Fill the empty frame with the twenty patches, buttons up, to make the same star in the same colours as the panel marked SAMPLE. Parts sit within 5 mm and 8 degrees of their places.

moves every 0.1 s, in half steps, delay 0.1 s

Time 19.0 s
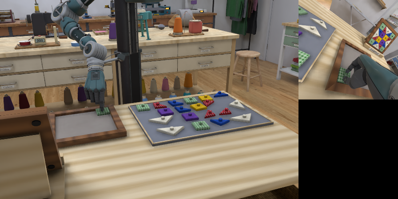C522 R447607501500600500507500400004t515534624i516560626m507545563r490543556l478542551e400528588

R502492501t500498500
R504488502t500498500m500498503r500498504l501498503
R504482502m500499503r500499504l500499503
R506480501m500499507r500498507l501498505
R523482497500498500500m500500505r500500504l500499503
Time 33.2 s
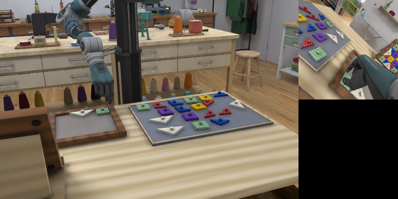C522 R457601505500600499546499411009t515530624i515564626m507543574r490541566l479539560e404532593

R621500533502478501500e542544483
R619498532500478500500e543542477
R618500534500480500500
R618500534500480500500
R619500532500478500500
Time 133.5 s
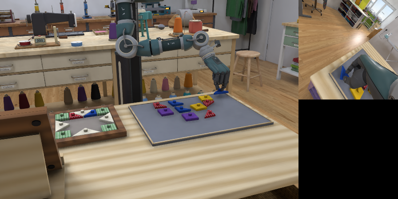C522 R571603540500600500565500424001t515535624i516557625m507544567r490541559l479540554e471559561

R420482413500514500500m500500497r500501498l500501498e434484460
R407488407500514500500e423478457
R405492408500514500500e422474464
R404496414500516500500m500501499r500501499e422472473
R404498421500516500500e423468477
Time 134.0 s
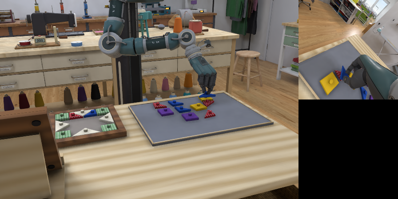C522 R551600518500600500556500417001t515535624i516557625m507544563r490542557l478542551e454555552

R400496428498516499500e423466482
R397496431497516501500
R395498436499516502500
R394498443500516500500
R392498448500516500500
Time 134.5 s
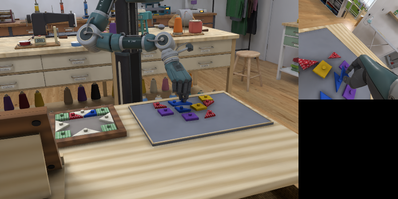C522 R523599497500600500543500410001t515535624i516557625m507545563r490543556l478542551e434546547

R390498452498516499500e426448498
R388498457497516501500e429444504
R385498463499514502500e432446510
R385498469500514500500e436448518
R382500475500516500500e440448522
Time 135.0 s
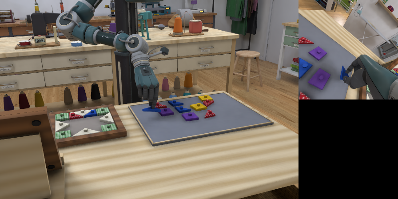C522 R493599484500600500530500405001t515535624i516557625m507545563r490543556l478542551e415532548

R380500480500516500500
R377500486500516500500
R376500489499516502500
R373500495499516502500
R373502501500516500500e461456540
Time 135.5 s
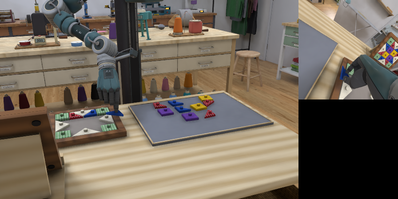C522 R459599479500600500515500401001t515535624i516557625m507545563r490543556l478542551e400520557

R373506506500516500500e468462538
R384506506499514502500e479486548
R396508509499512502500e491510555
R421508511498510499500e499518548
R446508509498506499500e503518532
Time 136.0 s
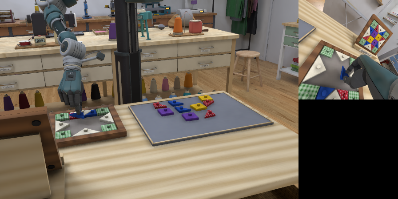C522 R427601480500600500502500400001t515535624i516557625m507545563r490543556l478542551e393514570

R470508504e506518516
R489506500499502502500e508516506
R500504500e506510501
R504502502e503504497
Re501502494
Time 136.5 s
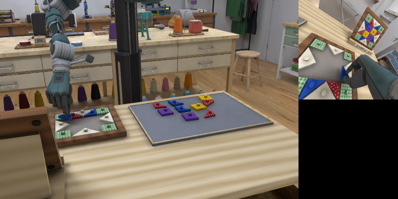C522 R418603481500600500499500400001t515535624i516557625m507545563r490543556l478542551e394518575

R502500501
hold
hold
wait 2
R506500501
hold
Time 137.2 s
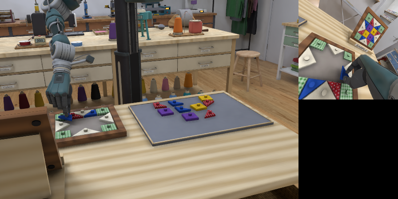C522 R418603481500600500499500400001t515535624i516557625m507545563r490543556l478542551e394518575

hold
hold
R498500504500492500500
R494502504500486500500e491480485
R495508502500488500500e500496491
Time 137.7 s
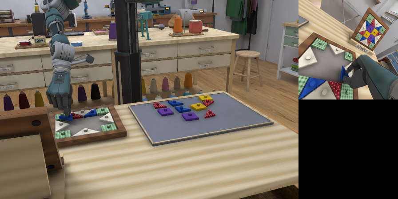C522 R418603481500600500503500400001t515535624i516557625m507545563r490543556l478542551e394517575

R498512499e506512496
R499512502
R495510502
R491506500
R491504500
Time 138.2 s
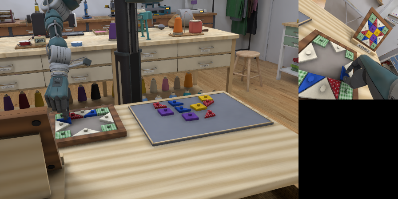C522 R416606481500600500506500400001t515535624i516557625m507545563r490543556l478542551e394518575

R495504502
R499506502
hold
hold
hold
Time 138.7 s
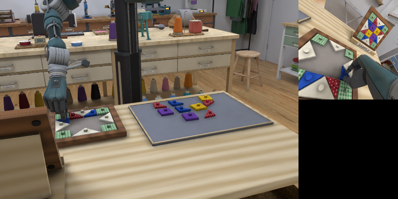C522 R415607481500600500506500400001t515535624i516557626m507545563r490543556l478542551e394518574

Rt501507498i501493498
Rt500499500i500499500
Ri500501500
R502498501t500498500i500501500
Rt500498500i500502500
R504496502t500497500i500502500
R504492502t500497500i499503499
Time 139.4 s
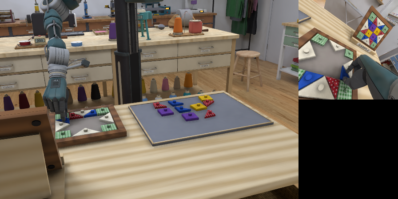C522 R415607481500600500506500400005t515532624i516560626m507545563r490543556l478542551e394517574

R504488502t500499500i499503499m500499504r500500503l500499501
R504482502r500499504l501497503
R505478502m500499508r500498507l501498505e500498504
R525478502500498500500m499500505e508516512
R552484505500494500500m499500504r499500503l500500502e514526508
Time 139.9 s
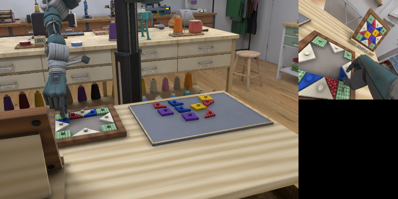C522 R416603482500600500506500400008t515531624i515563625m507544569r490541562l479539555e394516576

R586488507500490500500m500500502r500500502l500500502
R616492509500486500500m500500502r500500502
R631494509500486500500m500500502l500500502
R633496510501486503500m500500502r500500502
R632498512502486501500m500500502l500500502
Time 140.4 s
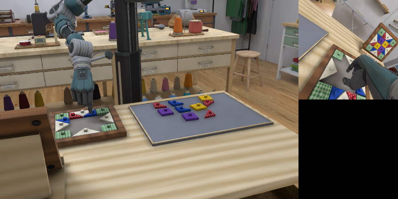C522 R443601483500600500517500401008t515531624i515564625m506543572r490541565l478539558e399526576

R632498512500484500500
R633498510500484500500
R633498510500484500500
R633500510500486500500
R632500512500486500500
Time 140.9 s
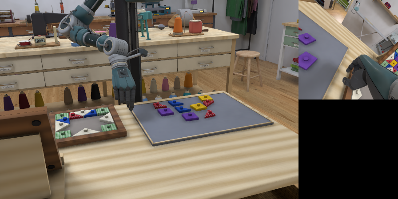C522 R479601486500600500531500405008t515531624i515564625m506543574r490541566l478539560e412539568

R631498509500486500500
R631498509500484500500
R631500509501484498500
R630500511501486498500
R629500510500486500500
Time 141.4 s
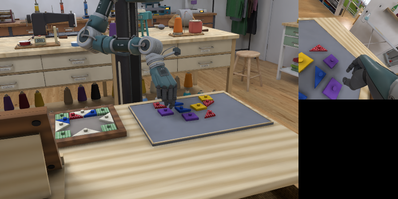C522 R515601488500600501543501410008t515531624i515564625m506543574r490541566l478539560e434550558

R627502510498486499500
R616506509499488497500
R601508509501488498500
R576508507500492500500
R552508505498494499500
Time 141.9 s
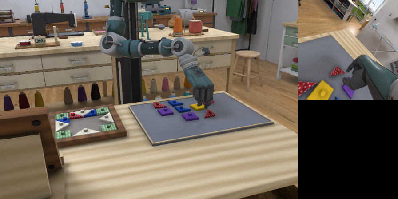C522 R546602490500600501554501416008t515531624i515564625m506543574r490541566l478539560e458555552

R528506506
R511504505
R501504503
hold
R499502502
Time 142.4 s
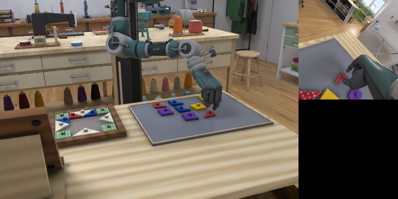C522 R551604491500600500556500417008t515531624i515564625m506543574r490541566l478539560e465556551

hold
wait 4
R498498504
hold
hold
R499498502
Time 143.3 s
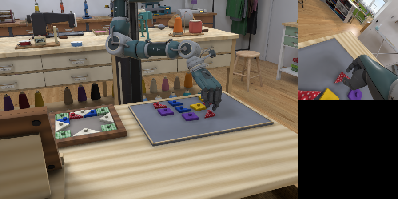C522 R551604491500600500556500417008t515531624i515564625m506543574r490541566l478539560e465556551

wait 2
R499504502
R499508502
R499512502
R501512503
R501510503
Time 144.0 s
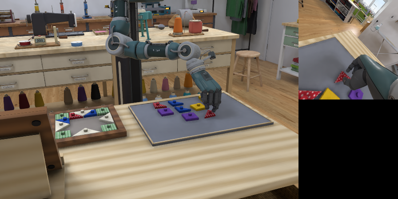C522 R551607491500600500556500417008t515531624i515564625m506543574r490541566l478539560e465556551

R501506503
hold
hold
hold
R499502502t500505500i501496500
hold
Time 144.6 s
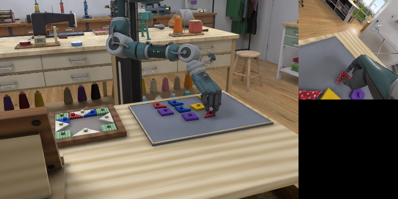C522 R551608491500600500556500417008t515531624i515563625m506543574r490541566l478539560e465556552

R499504502i500496500
R501504503t500505500i500496500
Rt500502499i500499499
Rt500508498i501494498m500500498r500500498l501500498
R499506502t501513495i502489496m500500497r500500497
R499504502t501514495i502487496m500500497l501501497
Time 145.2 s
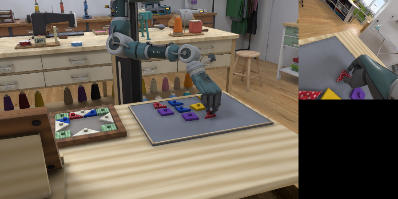C522 R551609491500600500556500417002t515535624i516560625m506544574r490541566l478539559e465556552

R498498504m500500497r500500497
R498492504m500500497r500500497l501500497
R499480502m500500497r500500497l500500498
R496472500m500500497r500500497l500500498
R481468488m500500497r500500497l500500498
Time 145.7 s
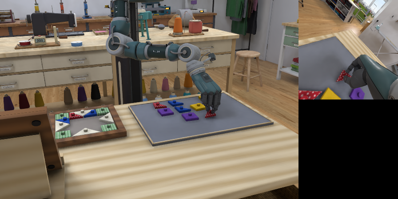C522 R551607491500600500556500417000t515536624i516559625m507544569r490541561l479540555e465556552

R457470468
R426474444500502500500t502513496m500500497r500501497l500501498
R402478429500504500500
R388484427
R385490432500504500500m500501498r499501499l500501499
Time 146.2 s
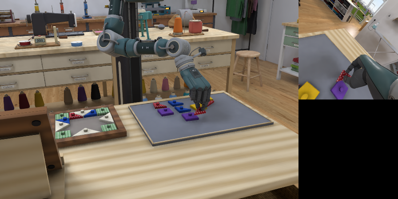C522 R537600479500600500554500416000t515536624i516559625m507544565r490541557l479541552e454552546

R384494441
R384496447498504499500
R380498454e422456490
R379498462500504500500
R378496470500504500500
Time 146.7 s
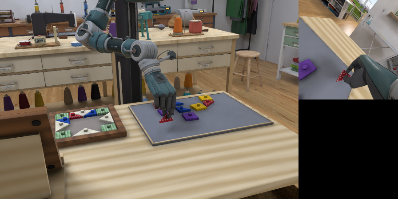C522 R505600463500600500551500414001t515536624i516559625m507545563r490542556l478542551e434542542

R376498479500504500500
R375498487
R373498495499504502500
R372498503
R372500509500504500500
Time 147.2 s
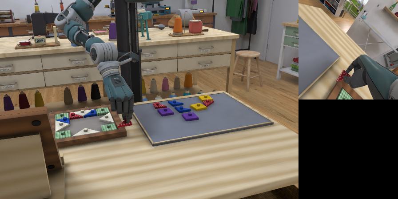C522 R471599457500600500548500412001t515536624i516559625m507545563r490542556l478542551e415530544

R370502517500504500500
R373504525500504500500
R382508529
R398508528500502500500
R422508523500502500500
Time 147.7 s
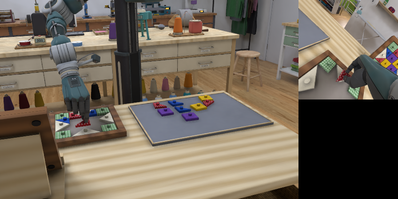C522 R436600461500600500545500411001t515536624i516559625m507545563r490542556l478542551e402520554

R445510520499502502500
R473508512499502502500
R490506507
R499502502
R501502503
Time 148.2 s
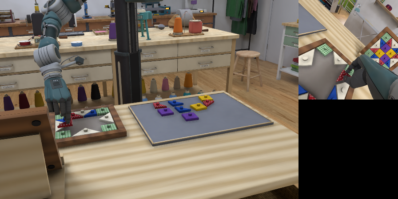C522 R422602465500600500544500410001t515536624i516559625m507545563r490542556l478542551e400521560

hold
R502500501
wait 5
R504498502
hold
hold
hold
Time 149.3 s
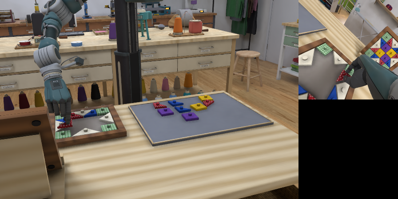C522 R422603465500600500544500410001t515536624i516559625m507545563r490542556l478542551e400521560

R500502504500498500500
R499506506
R500510504
R501512503
R498512499
R495510496
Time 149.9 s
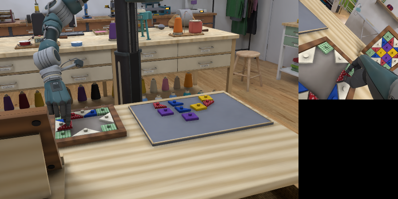C522 R422605466500600500545500411001t515536624i516559625m507545563r490542556l478542551e401522560

R493506495t501512496i502487495r500501499
R493502495
R495502498e504502491
R499504502e505504493
R501504503e505504493
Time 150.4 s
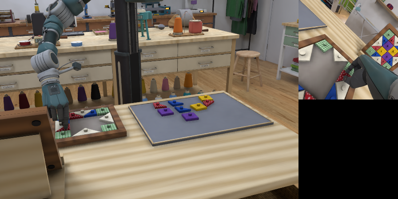C522 R420607465500600500545500411001t515536624i516558625m507545563r490543556l478542551e402524558

Re504504495
hold
hold
Rt501510497i502491497
R502498501t500503499i500497499
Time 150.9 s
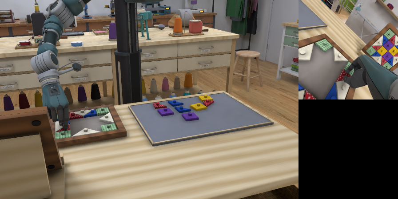C522 R420608465500600500545500411001t515536624i516558625m507545563r490543556l478542551e402524558

Rt500499500i500501500
R502496501t500499500
Rt500498500i500502500
R501494503t500498500i500502500
R501492503
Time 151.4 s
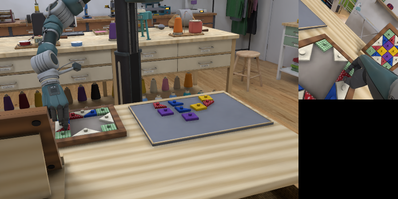C522 R420608465500600500545500411004t515534624i516560625m507545563r490543556l478542551e402524558

R503488503t500498500m500500502r500499502l500499501
R504482502t500498500m500497504r500497503l500499504
R507476503500498500500i499501500m500500505r500498506l500499503
R526478511500494500500m500498506r500499504l501499505
R552484521500490500500t500499500m499500507l501499504
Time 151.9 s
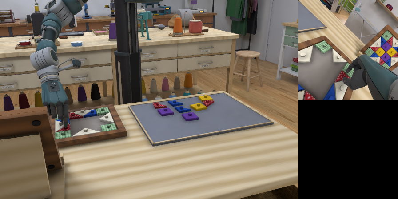C522 R420604465500600500545500411007t515531624i516563625m507543566r490540559l478540554e401522559

R586488533500486500500r500500502l501499504
R614490543500482500500r500500502
R629492550500478500500m500501502r500500502
R631496551500476500500r500500502l500500501
R631498549500476500500r500500502
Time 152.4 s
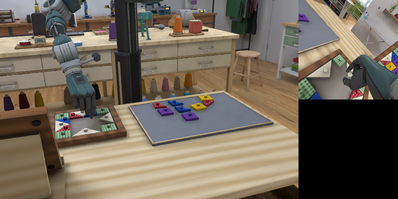C522 R444601473500600500557500418008t515530624i515563625m506543573r490540564l479539559e399520561

R631500549500478500500r500500502
R629498550500478500500
R629498550502476501500
R629500550500476500500
R630500548501478498500
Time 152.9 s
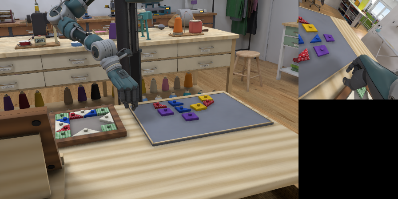C522 R479601486499600500574500432008t515530624i515563625m506544574r490540566l478539560e406528557

R627502549501478498500e560548478
R624502546500478500500e566548479
R612506543500478500500e568544479
R598508536500482500500e562536483
R573510528500488500500
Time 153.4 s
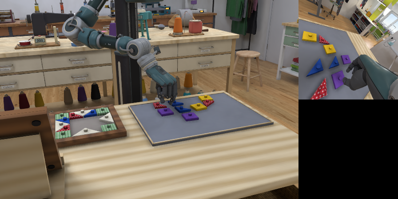C522 R513602497500600500586500449008t515530624i515563625m506544574r490540566l478539560e423541551

R550508520501492498500
R527508514501494498500
R512504507
R503502503
R501502503
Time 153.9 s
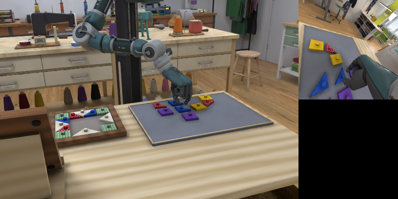C522 R525604502500600500590500456008t515530624i515563625m506544574r490540566l478539560e431546550

hold
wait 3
R499500502
R497500503
hold
hold
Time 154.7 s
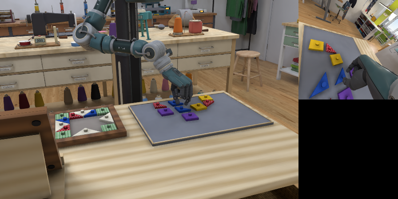C522 R525605502500600500590500456008t515530624i515563625m506544574r490540566l478539560e431546550

hold
R501504503
R501510503
R499512502
R500512500
R499510502
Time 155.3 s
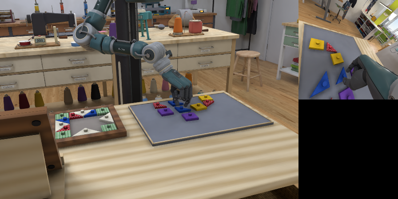C522 R525606502500600500590500456008t515530624i515563625m506544574r490540566l478539560e432546550

R501508503
hold
hold
hold
R499500502t500505500i500496500
R499502502
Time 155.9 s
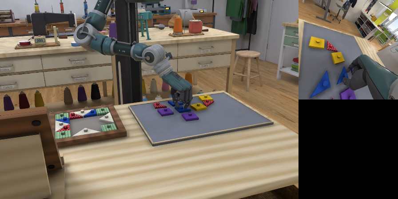C522 R525608502500600500590500456008t515530624i515563625m506544574r490540566l478539560e432546550

R499504502i501496500
R501504503t500504500i501496500
Rt500505500i500501500
R499506502t500501500i500499500
Rt501507498i501494498m500500499r500500499l501500499
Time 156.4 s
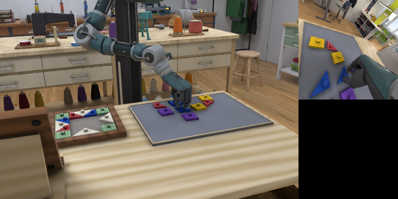C522 R525609502500600500590500456003t515534625i516560626m506544574r490540566l478539560e432546550

Rt501511496i502488496m500500497r500500497l501500497
R501500503t501515495i502485495
R500492504i502486495m500500497r500500497l501500497
R500482504m500500497r500500497l501500497
R497474501498502499500m500500497
R484470482500510500500m500500497r500500497l500500498
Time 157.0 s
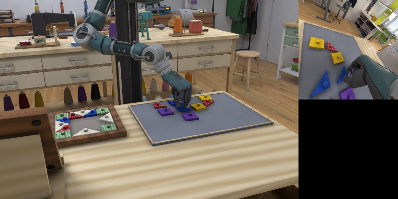C522 R525607502500600500590500456000t515536624i516558625m506544570r490540562l479539556e432546550

R467468461500520500500m500500497r500501497l500500498
R442472433500536500500
R419478415500550500500m500500497r500501498l500501498
R406484411500556500500
R399492417500558500500m500500497r499501498
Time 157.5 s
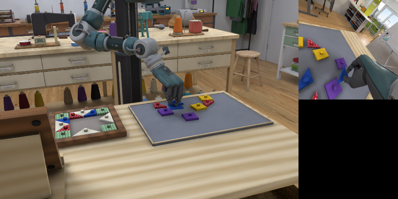C522 R513600488500600500576500435001t515536624i516558625m506544566r490541558l479540553e428544551

R394496423500558500500
R390498432500558500500t502514495m500501498r500501499l500501499
R385498443499560502500
R383500453499560502500
R379500462500558500500r499502499l500501500
